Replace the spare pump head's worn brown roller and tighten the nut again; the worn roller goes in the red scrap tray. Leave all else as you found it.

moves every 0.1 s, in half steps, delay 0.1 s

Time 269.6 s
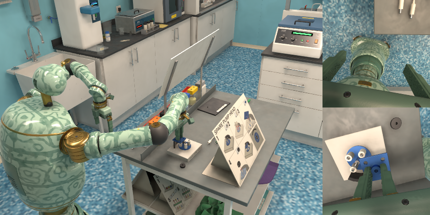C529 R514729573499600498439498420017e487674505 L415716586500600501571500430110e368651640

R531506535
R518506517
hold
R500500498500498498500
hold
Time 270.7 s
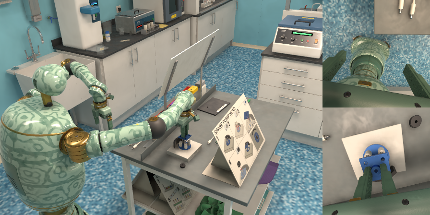C529 R520731580500600499440499420017e485675517 L415716586500600501571500430110e368651640

R498508500
R498508500
R500510500
R500510500
R498510500
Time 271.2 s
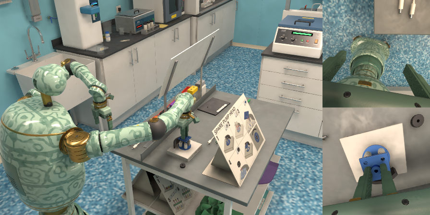C529 R520734580500600499440499420017e485676517 L415716586500600501571500430110e368651640

R498508500
R500508498
R500508498
R498510500
R498510500
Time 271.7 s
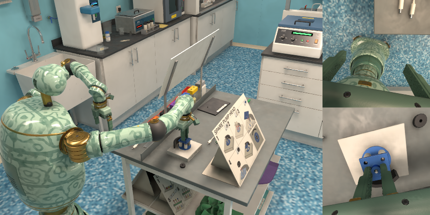C529 R520737580500600499440499420017e485678517 L415716586500600501571500430110e368651640

R498508500
R500508500
hold
R500500500
hold
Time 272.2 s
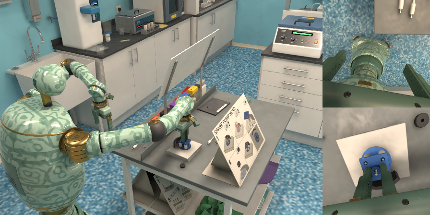C529 R520739580500600499440499420017e485679518 L415716586500600501571500430110e368651640

hold
hold
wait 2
R500500500500500500515
hold
R498498498
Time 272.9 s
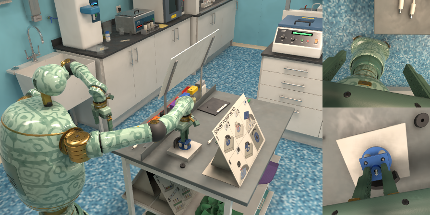C529 R520739580500600499440499420032e485679518 L415716586500600501571500430110e368651640

R498486498
R498470498500500500512
R496458485500508500500
R493452467500520500500
R491464436500536500500
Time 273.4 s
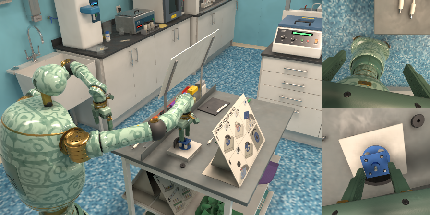C529 R520734579500600499438499421044e485676516 L415716586500600501571500430110e368651640

R485482409500552500500
R483502392500566500500
R484514390500574500500
R485540409500564502500
R489566436500544502500
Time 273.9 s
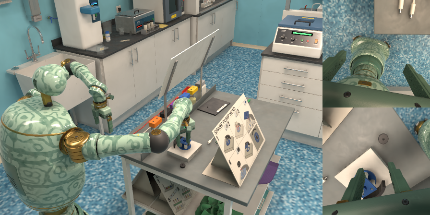C529 R516730556501600499409500459044e487675491 L415716586500600501571500430110e368651640

R493574465500526502500
R498558488500516500500
R498532498
R498512500500502500500
R498502500
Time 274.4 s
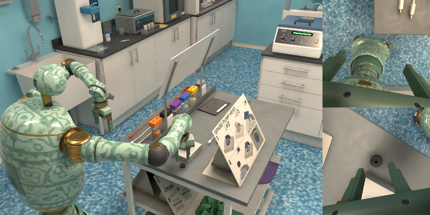C529 R515745548500600499402500482044e486682482 L415716586500600501571500430110e368651640

hold
hold
R500508500
R500522500
R500532500
R500536502
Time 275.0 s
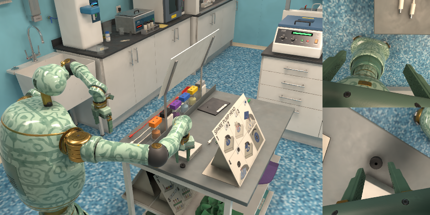C529 R515748548500600499402500482044e486684483 L415716586500600501571500430110e368651640

R500534502
R498530500
R500518500
hold
hold
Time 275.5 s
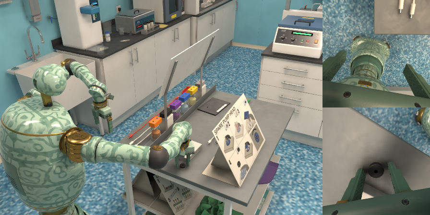C529 R515756548500600499402500482044e486687484 L415716586500600501571500430110e368651640

R498498500500500500477
hold
hold
hold
hold
R500486500
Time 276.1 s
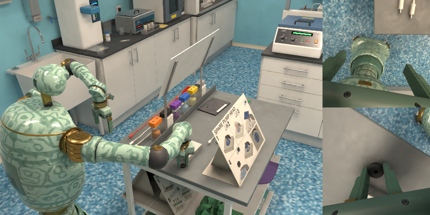C529 R515756548500600499402500482027e486687484 L415716586500600501571500430110e368651640

R500470498
R498446498
R498426500
R501412508500498500500
R503410523500494500500
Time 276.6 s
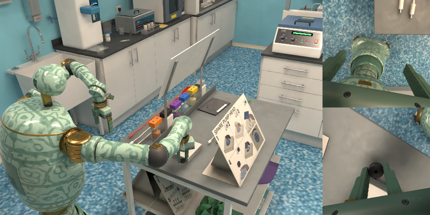C529 R515746548500600499402500483027e486683483 L415716586500600501571500430110e368651640

R505428537500468500500
R507452550500430500500
R507478562498406500500
R510490572500400500500
R511496578500398500500
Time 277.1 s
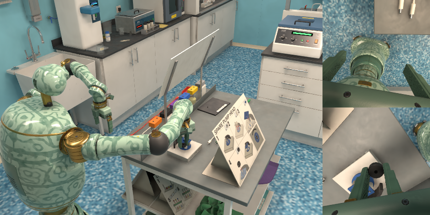C529 R517730558500600499418499443027e487675493 L415716586500600501571500430110e368651640

R513498581500396498500
R509500574500400498500
R507504560500406498500
R505506537502424500500
R502506516502446500500
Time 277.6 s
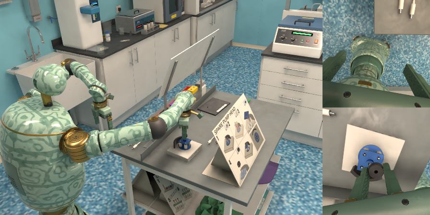C529 R519730576500600498486498401027e485672515 L415716586500600501571500430110e368651640

R500504502500468500500
R500502498
hold
hold
hold
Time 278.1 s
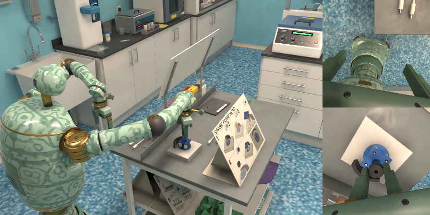C529 R520731580500600499520499402027e484673518 L415716586500600501571500430110e368651640

R498502500
R496506499
R496510499
R498510498
R500510498
R500510500
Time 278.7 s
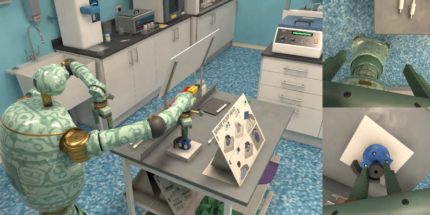C529 R520733580500600499520499402027e485674517 L415716586500600501571500430110e368651640

R498510500
R498510500
R500508500
hold
R500500500
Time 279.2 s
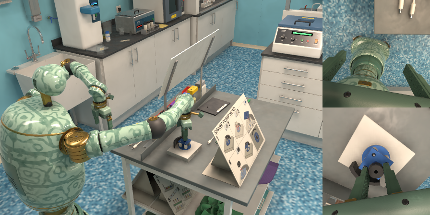C529 R520735579500600499520499402027e485675518 L415716586500600501571500430110e368651640

hold
hold
hold
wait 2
R500500500500548498500
R500500500500598498500
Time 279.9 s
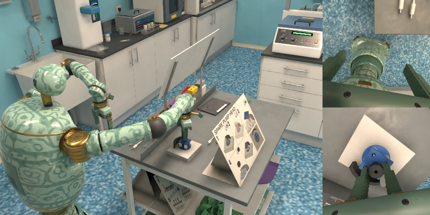C529 R520735579500600499520499402027e485675518 L415716586500600501571500430110e368651640

R500500500502618500500
R500500500502620500500
R500500500500622500500
R498500498500622500500
R498500498500622500500
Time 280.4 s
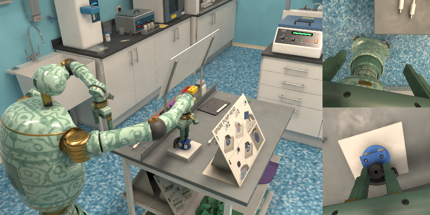C529 R520735580500600499429499430027e485676517 L415716586500600501571500430110e368651640

R498500498500622500500
R498500498500622500500
R496500497500620500500
R496500497500622500500
R496500497500624500500e500518498
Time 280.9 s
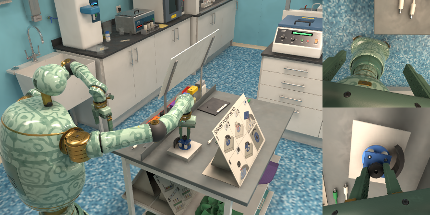C529 R520735580500600499405500532027e485679517 L415716586500600501571500430110e368651640

R494500497500620502500
R494500497500620502500
R494500497500622502500
R494500497500620502500
R494500499500622502500
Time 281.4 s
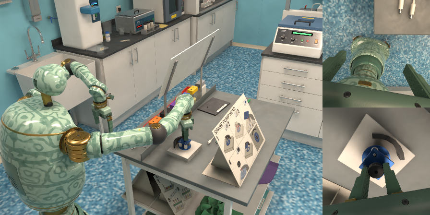C529 R521735580501600499475501597027e485682517 L415716586500600501571500430110e368651640

R494500499500620502500
R494500499500622502500
R494500499500622502500
R494500499500622502500
R496500501500620500500
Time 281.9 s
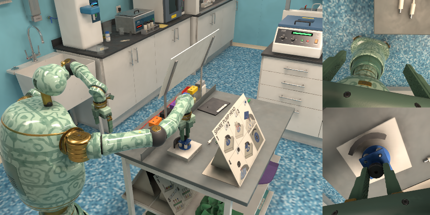C529 R520735579500600499583500556027e485685517 L415716586500600501571500430110e368651640

R496500501500622500500
R496500501502616500500e500504500
R496500501502588500500
R498500502502558500500
R498500502500544502500
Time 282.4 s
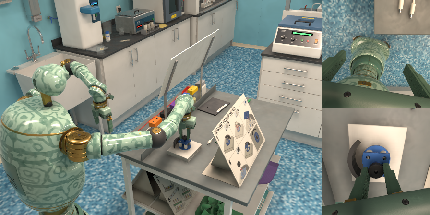C529 R520735579500600499592499460027e485687517 L415716586500600501571500430110e368651640

R498500502500540500500
R498500502500540500500
R498500500502536500500
R498500500502522500500
R498500500500508500500
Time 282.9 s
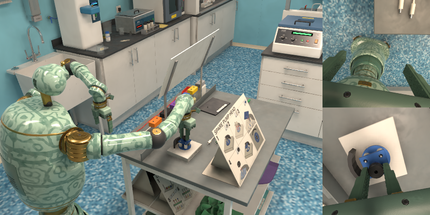C529 R520735579500600499570499429027e484688518 L415716586500600501571500430110e368651640

hold
hold
R498500500500450500510
R498500500500400500509
R500498500500378500500
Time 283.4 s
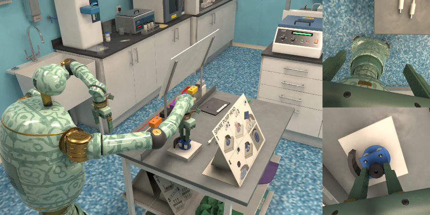C529 R520736580500600499576499435037e484688518 L415716586500600501571500430110e368651640

R500498500500378500500
R500498500500378500500
R500498500500376500500
R500498500500376500500
R498498498500376500500
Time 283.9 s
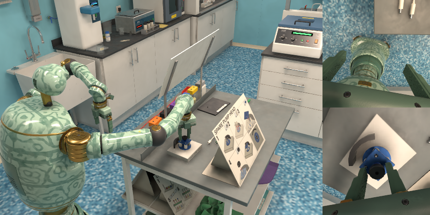C529 R520736580500600499592500540036e485684517 L415716586500600501571500430110e368651640

R498498498500378500500
R498498500500378500500
R500498502500378500500
R498498500500378500500
R500498500500378500500
